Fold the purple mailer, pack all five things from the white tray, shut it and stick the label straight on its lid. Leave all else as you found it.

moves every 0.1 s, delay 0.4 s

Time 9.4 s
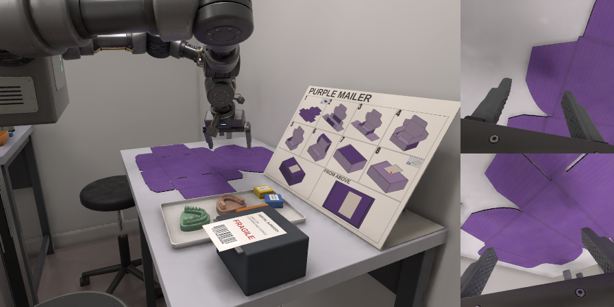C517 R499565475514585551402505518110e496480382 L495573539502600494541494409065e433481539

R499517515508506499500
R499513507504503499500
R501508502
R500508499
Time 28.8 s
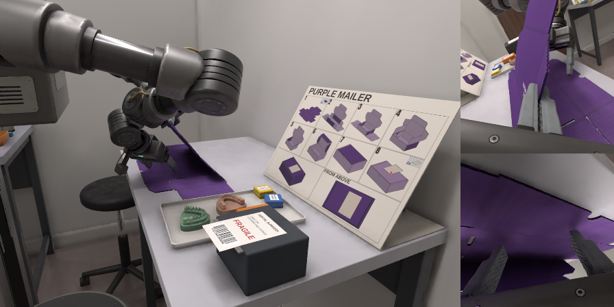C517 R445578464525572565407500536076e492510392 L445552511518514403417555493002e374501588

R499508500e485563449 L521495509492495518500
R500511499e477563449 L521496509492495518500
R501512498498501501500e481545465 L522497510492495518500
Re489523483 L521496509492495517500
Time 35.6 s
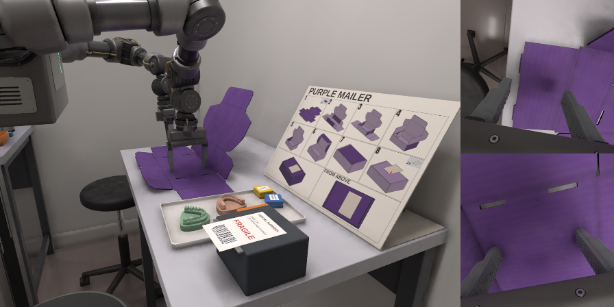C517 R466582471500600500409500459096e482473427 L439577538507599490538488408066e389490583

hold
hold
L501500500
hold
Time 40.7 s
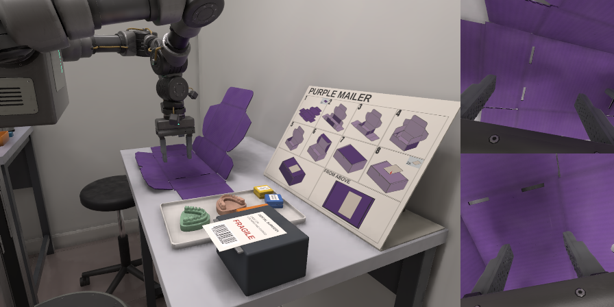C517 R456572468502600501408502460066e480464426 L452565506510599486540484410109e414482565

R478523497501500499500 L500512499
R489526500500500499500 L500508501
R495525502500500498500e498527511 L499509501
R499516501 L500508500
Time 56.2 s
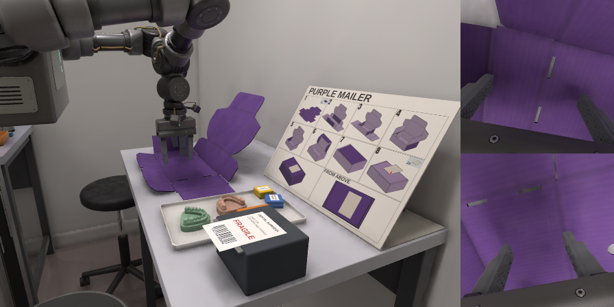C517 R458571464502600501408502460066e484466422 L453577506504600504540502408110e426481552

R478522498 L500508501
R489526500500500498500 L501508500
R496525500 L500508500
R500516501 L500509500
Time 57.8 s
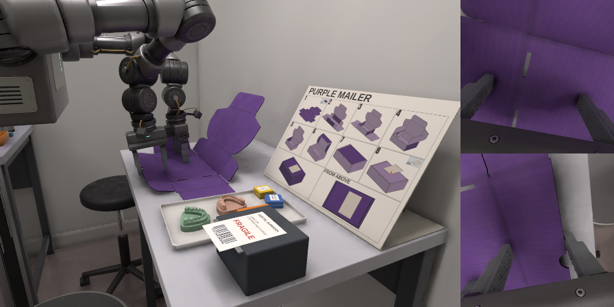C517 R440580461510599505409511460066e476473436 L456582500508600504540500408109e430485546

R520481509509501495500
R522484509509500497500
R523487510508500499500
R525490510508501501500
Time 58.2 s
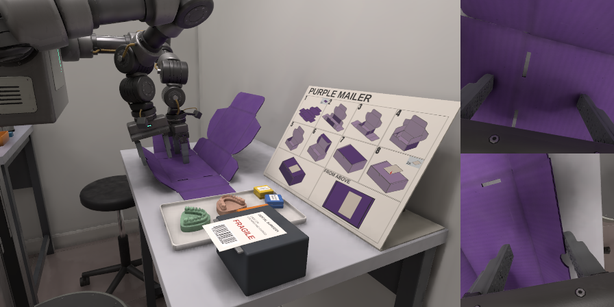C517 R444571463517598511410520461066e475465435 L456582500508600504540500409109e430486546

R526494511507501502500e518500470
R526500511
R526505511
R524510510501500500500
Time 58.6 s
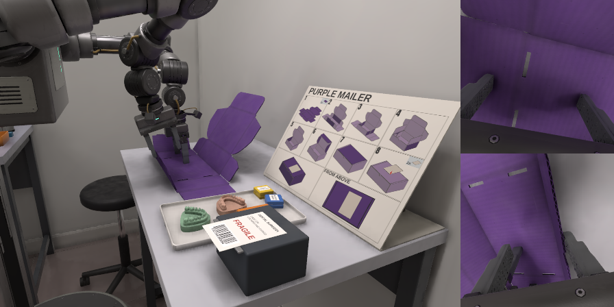C517 R452565467520596521411527464066e478461428 L456582500508600504540500409109e430486546

R522513509
R518514507
R513512505
R508508503
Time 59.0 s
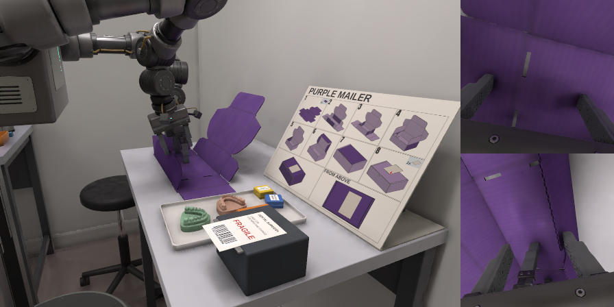C517 R460565470518595526410527466066e484462419 L456582500508600504540500409109e430486546

R505502501
R508489497
R512477492501500500503
R519476479505499503500e513483453
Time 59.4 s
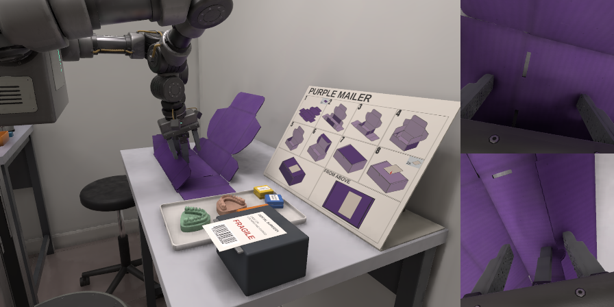C517 R466569473518595526410527466066e486467417 L456582500508600504540500409109e430485546

R524486467509497507500e522497423
R529495459511496510495
R532499459512495511500
R534502463512495511500
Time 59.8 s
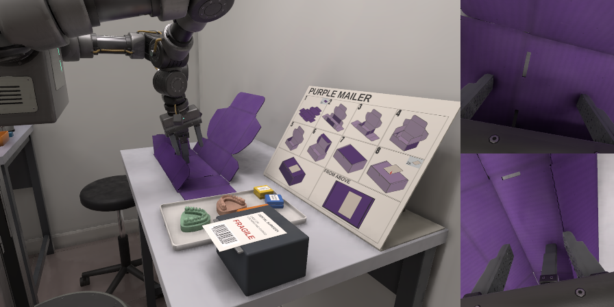C517 R468564471518595527410526466068e487465414 L456582500508600504541500409109e430485546

R537504467512495511500
R541508472511495511500
R543511478511495511500
R545515485510496509500e496520474
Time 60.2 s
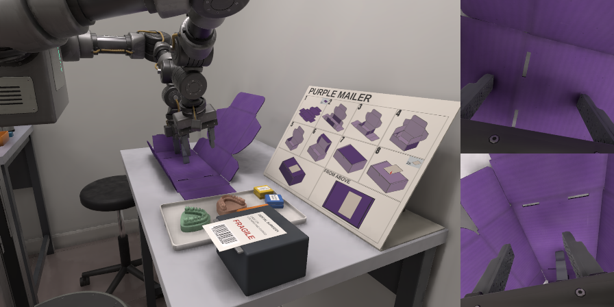C517 R479562456504591541409520464064e494467382 L456582500508600504541500409109e430485546

R543519492508498507500
R526527505
R505532516
R495524517
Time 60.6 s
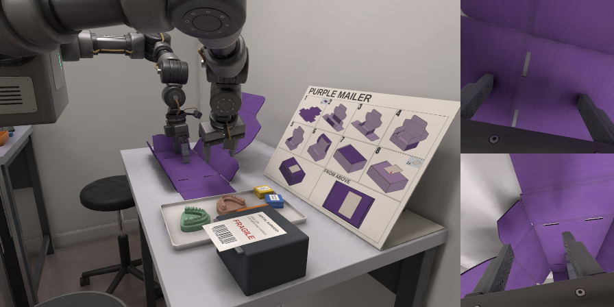C517 R494565446489584553409512461064e493477355 L456582500508600504541500409109e430486546

R497511509
hold
hold
R491498494500499500500
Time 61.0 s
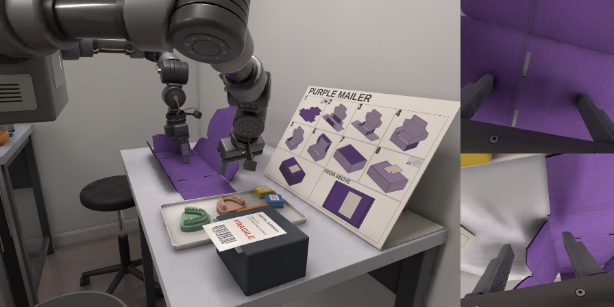C517 R502575448484580558409510460064e494485356 L456582500508600504541500409109e430485546

R481495489
R470490487499499501500
R465487491498500502500
R462488500495500501500
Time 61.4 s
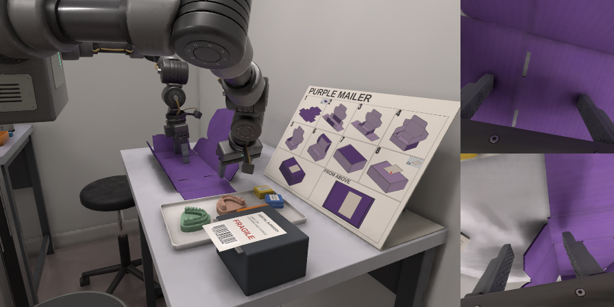C517 R501576449485580558409511461064e494487358 L456582500508600504541500409109e430485546

R465490510492500499500e505482521
R470494520488500497500e509481543
R474498525485500496500e509480560
R479503530484501496500e507483570
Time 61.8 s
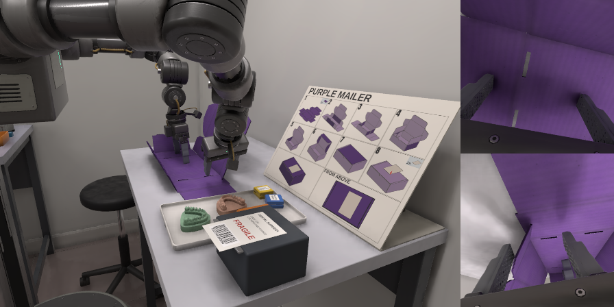C517 R490572445483581556409509460064e492485352 L456582500508600504541500409109e430485546

R485506532484501496500e502484577
R493511532485501496500e497489575
R499514530486500496500
R506516526487500495500
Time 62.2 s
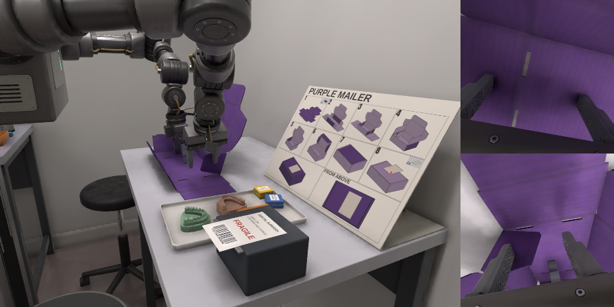C517 R478570452487589543409507459064e495479364 L456582500508600504541500409109e430485546

R510514522490500496500
R509510514494500497500
R506504507
R503501502
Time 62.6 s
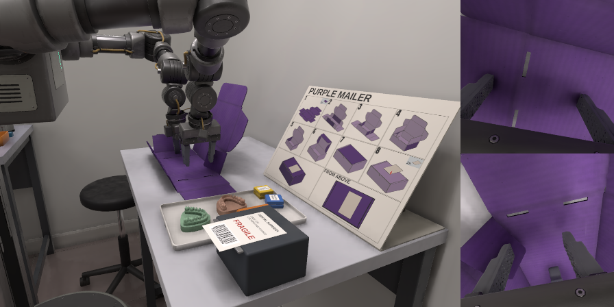C517 R476574463493597525409504459064e495475392 L456582500508600504541500409109e430485546

R500500500500500500460
R490497495500500502460
R480493489501500505460
R473491485502500506500
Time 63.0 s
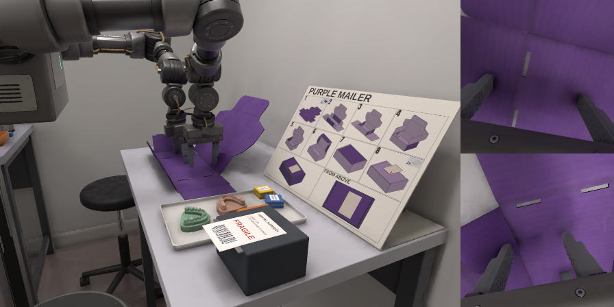C517 R478577468496598518409504459064e492475405 L456582500508600504541500409109e430485546

R473489483502500506500
R480482474501500505500e503486476
R490475464500500504500
R498474455500500506460
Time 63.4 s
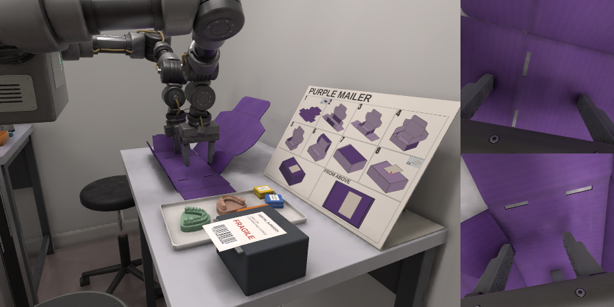C517 R473575466493598518409501459064e492475403 L456582500508600504541500409109e430485546

R501478451500500509460
R501484449501500511470
R496489449501501512500
R484495452501501512500e494503445
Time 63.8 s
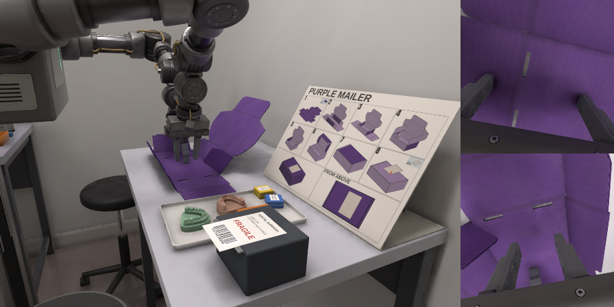C517 R466567455488597520409497460037e494470393 L456582500508600504541500409109e430485546

R472501458500501512500
R463511470500500509500
R461522482
R470535496
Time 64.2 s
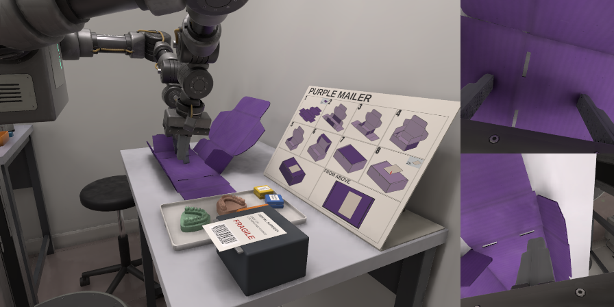C517 R465561436475594522409485460000e494468369 L456582500508600504541500409109e430485546

R483542506500500501500
R504530510500500500500
R522512511501500499500e501504506
R538496516502500496500e500487506
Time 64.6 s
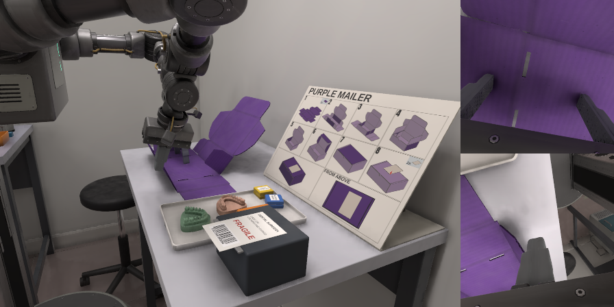C517 R452566425466591522411477460000e493473357 L456582500508600504541500409109e430485546

R544491524502500495500
R538491534502500494500
R527493541503500494500
R511496542
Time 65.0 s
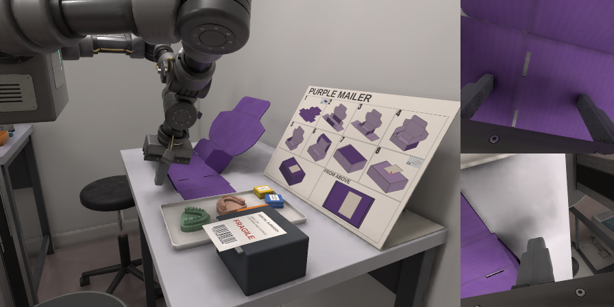C517 R454575429466591523411477460000e495482362 L456582500508600504541500409109e430485546

R500499540
R490503535
R483507530e500505534
R479509522
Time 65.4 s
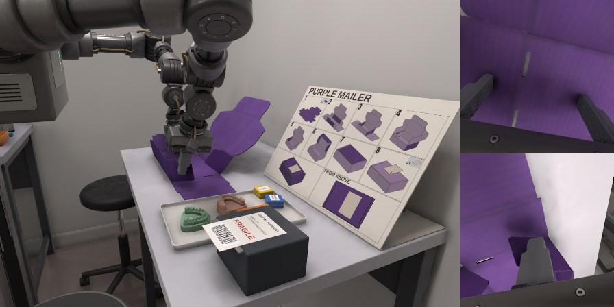C517 R466572441473593525410485459000e495477369 L456582500508600504541500409109e430485546

R477510515
R479509508
R483507504
R490504501
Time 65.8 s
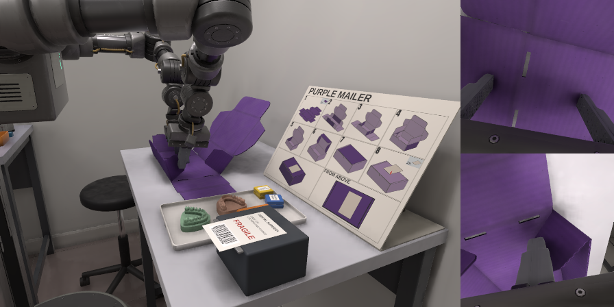C517 R462573454474593526410486459000e496479382 L456582500508600504541500409109e430485546

R495502500
R498501500
R501500500
R512495504498500498500
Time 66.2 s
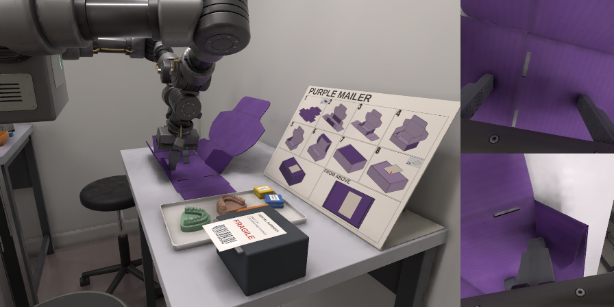C517 R455576457474593526410486459000e496482389 L456582500508600504541500409109e430485546

R524490508496500495500
R531487512494499493500
R532486512494499493540
R524482508494499493540e493473520
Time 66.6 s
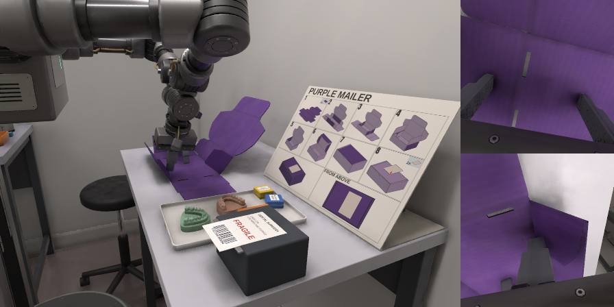C517 R454576457474593526410486459000e496482390 L456582500508600504541500409109e430485546

R516477503494500493540
R511475499493500493540
R511476496492500493540
R512479491492499493540
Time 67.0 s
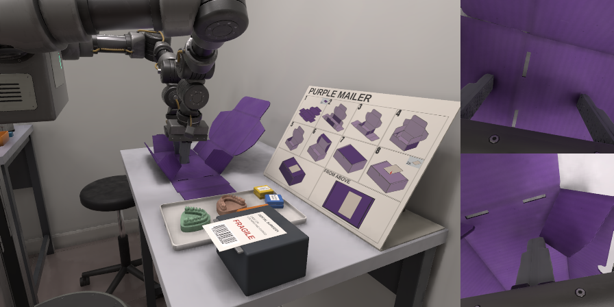C517 R465571461482596519409491459000e494476395 L456582500508600504541500409109e430485546

R513482487493499493540
R513487482493499494540
R513492480493500494533
R509497485495500496500
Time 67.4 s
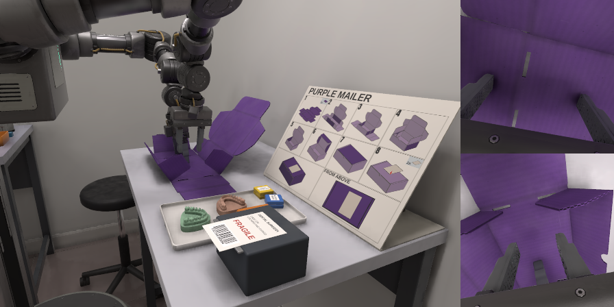C517 R469562460491599510409496460055e491465401 L456582500508600504541500409109e430485546

hold
hold
hold
hold
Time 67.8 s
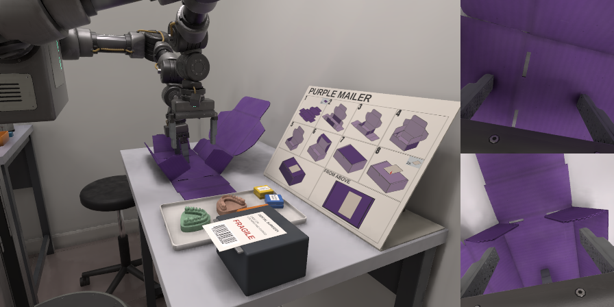C517 R474557454499600501409500459110e489457402 L456582500508600504541500409109e430485546

hold
R504505502
R506509502
R505511502
R503509501
R501508501e499502504
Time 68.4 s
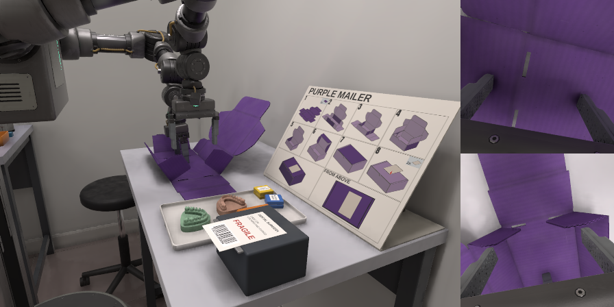C517 R474557453500600500409500459110e489457402 L456582500508600504541500409109e430485546

R501506500500500500492e499501503
R499505499
R498506498500500500484 L499506500502500500500
R498507498 L497496499503500495500
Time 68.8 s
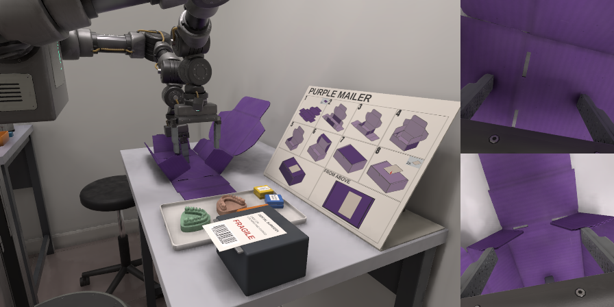C517 R475561453500600500409500459110e490459403 L456582500508600504541500409109e430485546

R498506499499500501485 L493484499504499490460
R498507499 L486475505502498490460
R499506500500500501483 L480471512499497492460
R500508500 L476472518496496494460
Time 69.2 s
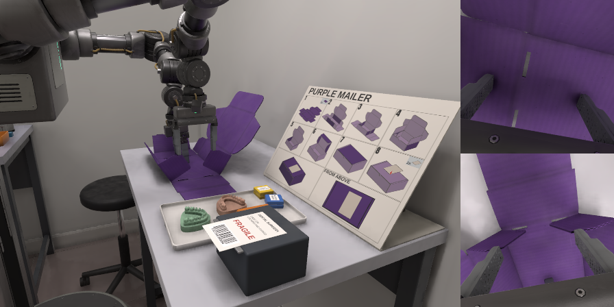C517 R475562453501600501409501459093e489459403 L456582500509600504541500409109e430485546

R500507501500500500482 L477473518495495495460
R500509501 L483481517492491498472
R500509501500500500487 L490489514489487502500
R500510501 L494495513487485505500
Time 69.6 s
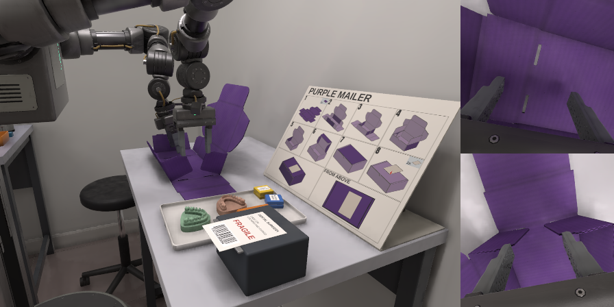C517 R474563453500600500409500459062e490460404 L450573502521598506543496410075e427480550

R500510501500500501489 L496496513487484505500
R500512500 L497496513486484505500
R500511500 L497496514486483505500e467504526
R500511500 L498496514486484505500e467504524
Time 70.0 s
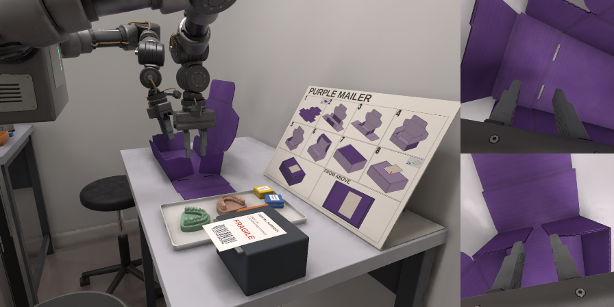C517 R474565453501600500409501459034e490462404 L444566508522597497554485417042e417476563

L499497514486484504500e466505523
L501498515486484504500
L501498515486483505500
L502499515486483505500
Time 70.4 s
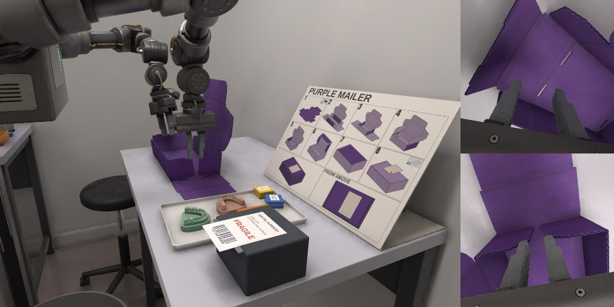C517 R474566453500600500409500459021e490463405 L443564513518597484572476435042e405477573

L504499514486484505500
L507500514486484504500
L508500514486484505500
L509501513486484505500
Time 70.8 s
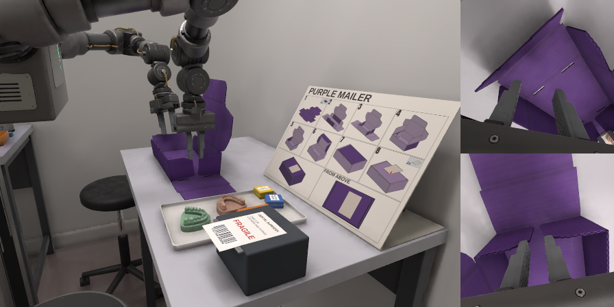C517 R474567453500600500409500459020e490463405 L442563518517594471585471457042e393480581

L511502511486484505500
L512504510486483504500
L512505509487483504500
L513505508486483504500
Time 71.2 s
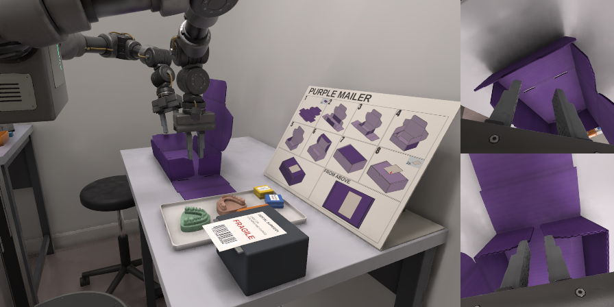C517 R474567453500600500409500459020e490463405 L444563523519589458594471481042e383484586

L514504507486484505500
L514505506486484505500
L514505505487484505500
L514506504488485504500
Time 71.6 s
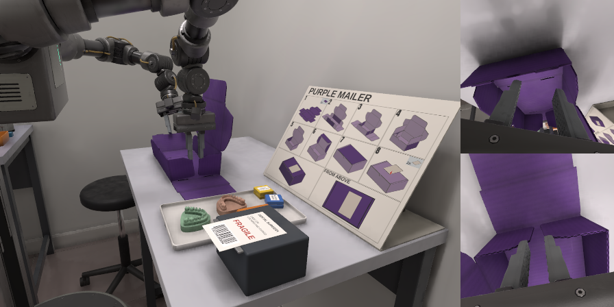C517 R474567453500600500409500459020e490463405 L448564527525581447597475507042e377489588

L515506503490488503500
L515506503493492502500
L515508500
L515516490e517508494
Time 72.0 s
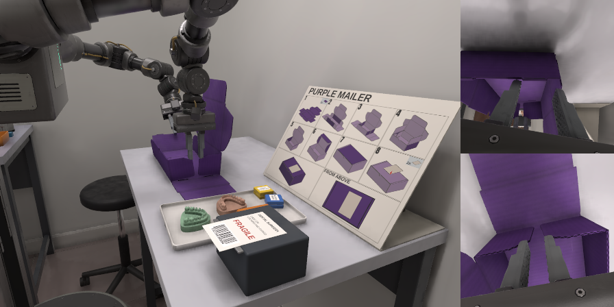C517 R474567453500600500409500459021e490463405 L453565529532573440594485531042e374494588

L514524480e519511492
L509520482
L505509491
L502502499
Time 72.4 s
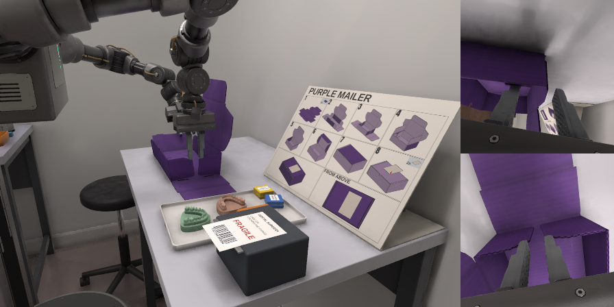C517 R474567453501600500409500459021e490463405 L458568530536569437591490541042e374498588

hold
hold
R501512499500500501491 L492501497501501499500
R501514499 L484502492501501498500
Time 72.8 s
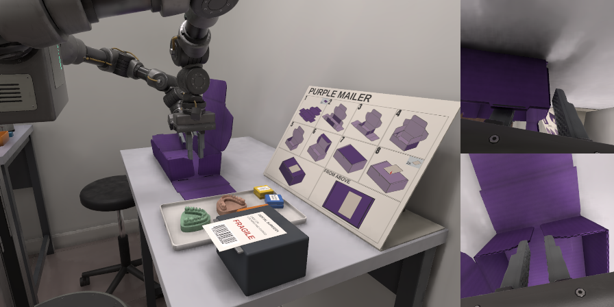C517 R474567454500600500409500459020e490463405 L461574524536569437591490541042e380502585

L477502486502501496500
L478503481503500496500
L482503475508499497500
L487503471512498499500
L494502473513498500500
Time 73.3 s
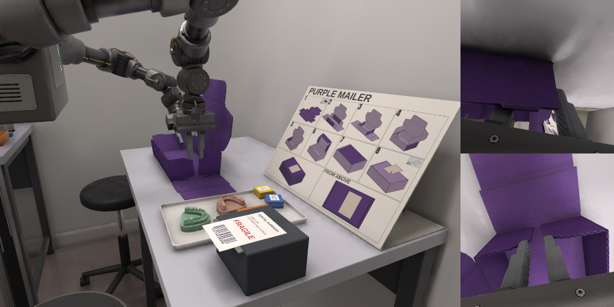C517 R474567453500600500409500459013e490464405 L458574523536569438591488540042e378502586

L500502479512498501500
L503502482511498502500
L504502483511498502500
L506501484511497502500
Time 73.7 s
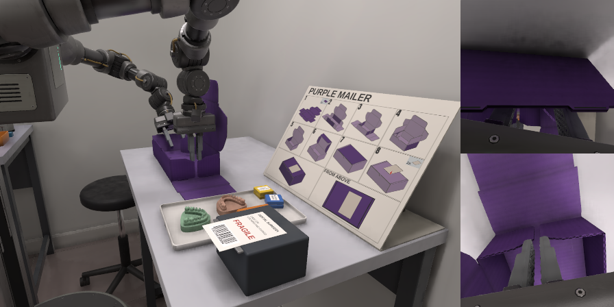C517 R474568453500600499409500459009e490465405 L451575514540573444590481540042e375503587

L508502485511497502500
L511501485512497502500e545488478
L512502485512497502500e548485473
L519502485515496502500
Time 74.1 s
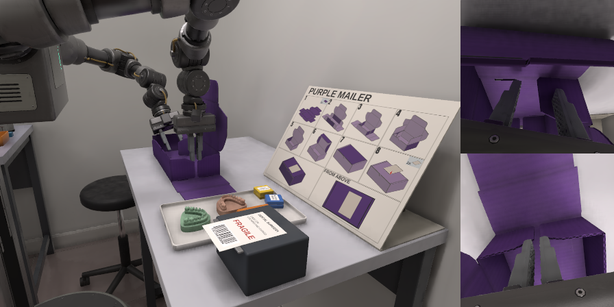C517 R474568453500600499409500459009e490465405 L450575507541581458589476539042e385502583

L525503486517495503500
L530502489517495504500
L529501495515495505500
L521500499
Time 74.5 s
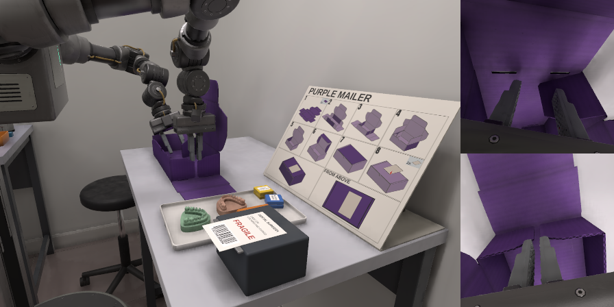C517 R474568453500600499409500459009e490464405 L453575501540587472588472539042e401498575

L511500501504498502500
L504501502
L501500501500500500460
L492498497497501504460
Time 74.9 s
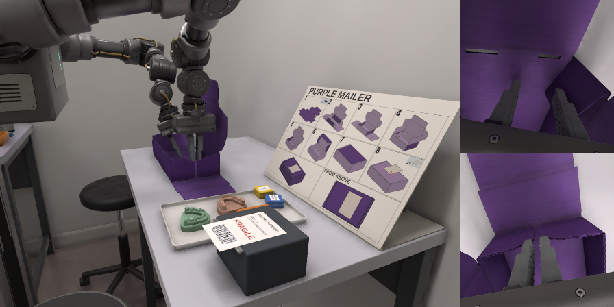C517 R474568453500600500409500459009e490464405 L463576497538592493587468538042e421491558

L481495493493501508460
L473493490491501511471
L471491491491501511500
L470485502494501508500
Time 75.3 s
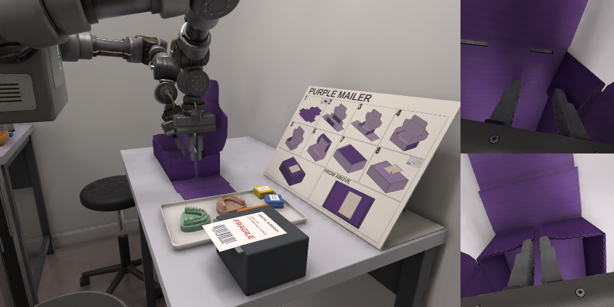C517 R474568453500600500409500459009e490464405 L465576497536593497587468538042e424490554

L469478514495500505500e477481525
L468476526494500507500
L467478531491500511500
L466484533488500514500
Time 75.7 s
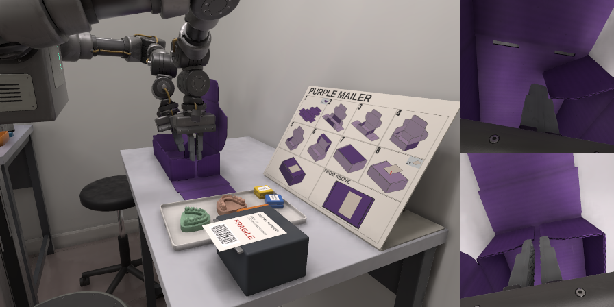C517 R474568453500600500409500459009e490464405 L456573494525596488590482540000e422489558

L464488532487500515500
L459494525487500515500
L457499514488500514500
L459510499491500511500
